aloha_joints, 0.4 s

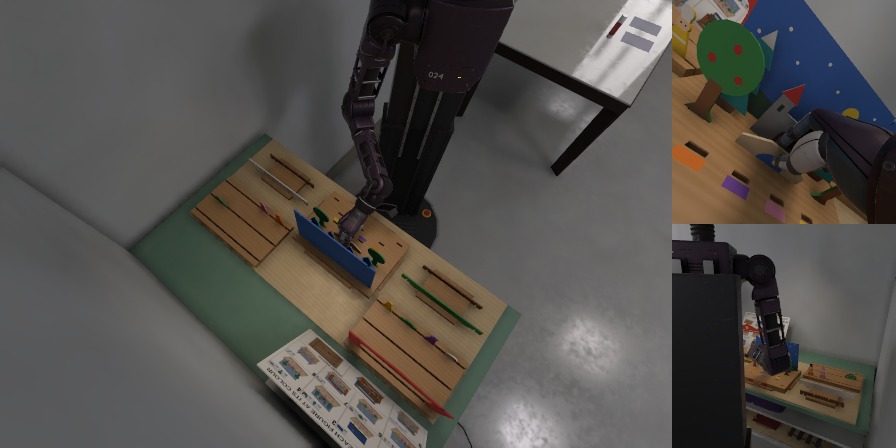R joints -8 12 -21 95 -44 -59 75, 414 -198 916, 23 -18 -96, 79 -54 29, 2, tips 11 32 105, 20 46 107, 5 47 106, -9 36 47, -19 35 42. Torso joints 915. Base. Camera 846 -175 1953, -42 -6 -90, -14 99 0
[-0.146, 0.211, -0.373, 1.650, -0.772, -1.031, 1.308, 0.03, 0.011, 0.032, 0.105, 0.020, 0.046, 0.107, 0.005, 0.047, 0.106, -0.009, 0.036, 0.047, -0.019, 0.035, 0.042, 0.915, 0.000, 0.000, 0.000]

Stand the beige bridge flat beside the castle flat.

[-0.159, 0.213, -0.371, 1.711, -0.757, -1.066, 1.270, 0.19, 0.012, 0.026, 0.105, 0.019, 0.054, 0.105, 0.005, 0.052, 0.105, -0.009, 0.035, 0.052, -0.019, 0.034, 0.046, 0.915, 0.000, 0.000, 0.000]
